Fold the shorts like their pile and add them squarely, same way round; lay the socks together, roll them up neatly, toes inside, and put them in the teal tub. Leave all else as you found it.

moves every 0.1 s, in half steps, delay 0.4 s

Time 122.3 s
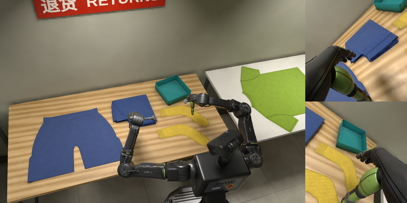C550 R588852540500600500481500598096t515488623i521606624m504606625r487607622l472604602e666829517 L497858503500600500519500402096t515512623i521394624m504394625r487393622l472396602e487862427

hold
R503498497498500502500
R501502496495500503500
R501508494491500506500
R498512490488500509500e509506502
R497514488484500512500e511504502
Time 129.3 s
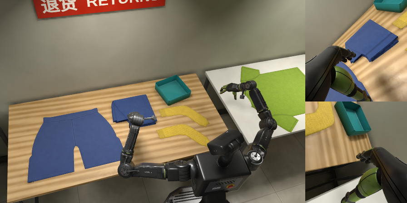C550 R670876591506598517411498546096t515488623i521606624m504606625r487607622l472604602e716853509 L497858503500600500519500402096t515512623i521394624m504394625r487393622l472396602e487862427

R493496497 B512536526
B513542532
B514548536
B516553539
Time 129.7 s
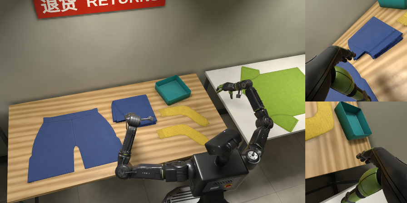C550 R660876593505598517410497543096t515488623i521606624m504606625r487607622l472604602e707853513 L490858500500600500522500402096t515512623i521394624m504394625r487393622l472396602e481862423

B517558541
B518561544
B518564547
B519566549
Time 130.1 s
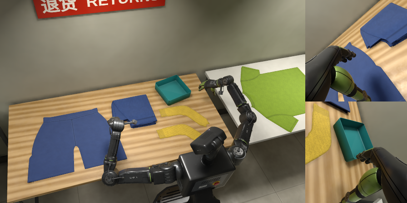C550 R624876598503598517406497534096t515488623i521606624m504606625r487607622l472604602e680853522 L464858489500600499531499405096t515512623i521394624m504394625r487393622l472396602e463862412

B519567549
B519567549
B519566548
B519564547
